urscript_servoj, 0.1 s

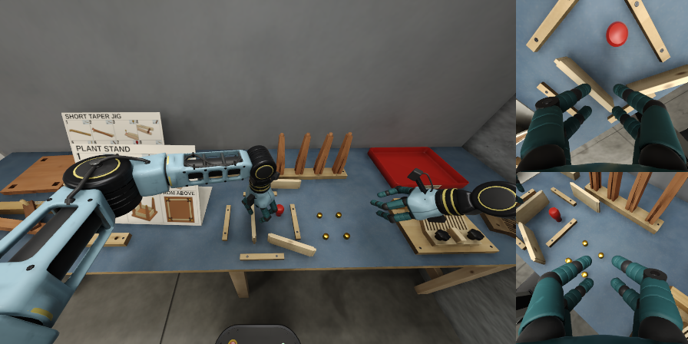R joints 73 104 -86 118 111 -42 52, 438 -375 174, 49 41 -77, 64 -77 1, 26, tips 19 -21 131, 19 21 131, -19 21 131, -19 -21 131. L joints 84 14 -97 86 85 -82 123, 457 -9 103, 0 0 -100, -65 -76 0, 29, tips 18 23 131, 19 -23 131, -19 -23 131, -19 23 131. Torso joints 735. Base. Head 0 45. Camera 134 -5 617, 70 0 -71, 0 -100 0
servoj([1.2690, 1.8170, -1.5010, 2.0642, 1.9422, -0.7346, 0.9008]) # right
rq_move(196) # right
set_thumb([0.019, -0.021, 0.131]) # right
set_index([0.019, 0.021, 0.131]) # right
set_middle([-0.019, 0.021, 0.131]) # right
set_ring([-0.019, -0.021, 0.131]) # right
servoj([1.4665, 0.2384, -1.6863, 1.5043, 1.4761, -1.4227, 2.1465]) # left
rq_move(188) # left
set_thumb([0.018, 0.023, 0.131]) # left
set_index([0.019, -0.023, 0.131]) # left
set_middle([-0.019, -0.023, 0.131]) # left
set_ring([-0.019, 0.023, 0.131]) # left
set_torso([0.735])
set_base([0.000, 0.000, 0.0000])
set_head([-0.0014, 0.7866])

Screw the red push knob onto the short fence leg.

servoj([1.2688, 1.8172, -1.5004, 2.0653, 1.9409, -0.7345, 0.9022]) # right
rq_move(195) # right
servoj([1.4664, 0.2396, -1.6862, 1.5055, 1.4760, -1.4223, 2.1465]) # left
set_base([0.000, -0.029, -0.0002])
set_head([-0.0037, 0.7851])
